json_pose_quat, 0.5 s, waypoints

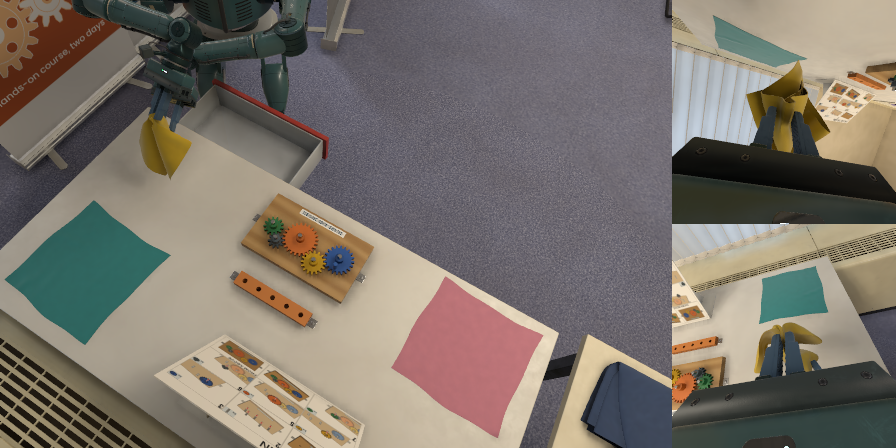R 611 -128 1075, 68 -44 -59, -55 -83 -1, 6. L 574 -134 982, 92 -25 -32, 26 97 -1, 23. Base. Camera 1345 231 1955, -42 8 -90, 6 100 6
{"right": {"position": [0.611, -0.128, 1.075], "rotation": [0.125, 0.853, -0.259, 0.435], "gripper": 0.006}, "left": {"position": [0.574, -0.134, 0.982], "rotation": [0.579, 0.103, 0.805, -0.078], "gripper": 0.023}, "base": [0.000, 0.000, 0.000]}

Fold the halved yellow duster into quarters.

{"right": {"gripper": 0.004}, "left": {"position": [0.578, -0.135, 0.984], "rotation": [0.578, 0.118, 0.803, -0.089], "gripper": 0.026}}
